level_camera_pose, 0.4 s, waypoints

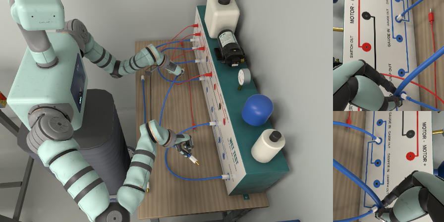R 87 827 373, 38 82 -43, 78 -3 63, 1, tips 12 28 105, 14 45 106, 6 38 53. L 63 827 794, 29 82 49, -87 2 49, 1, tips 14 -28 105, 17 -46 106, 6 -38 53. Base. Camera 1011, 0 82 57, 100 0 0
R522707343538582457578497563001t500500500i500500500m500500500 L516707448529582549413502549001t500500500i500500500m500500500 B500500500

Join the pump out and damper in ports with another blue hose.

R520706343538582457578497563000t502518494i503484494 L514706448529582549413502549000t500485495i500515494m500501501 B534501500
